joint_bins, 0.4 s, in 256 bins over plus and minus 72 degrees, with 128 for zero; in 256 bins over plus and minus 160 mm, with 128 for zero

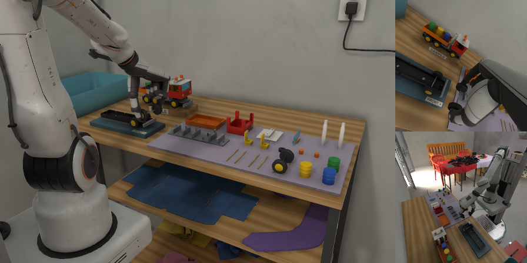R joints -27 -13 131 -46 39 46, 502 159 104, 2 -1 -100, 100 -8 2, 51, tips 22 17 177, 22 113 178, 9 64 89, -15 61 80, -31 60 72. Torso joints 375. Base. Camera -258 -545 465, 76 51 -40, 55 -84 -3

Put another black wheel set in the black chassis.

111 144 110 122 136 137 66 128 128 128 128 128 128 128 128 128 128 128 128 128 128 128 128 128 128 128
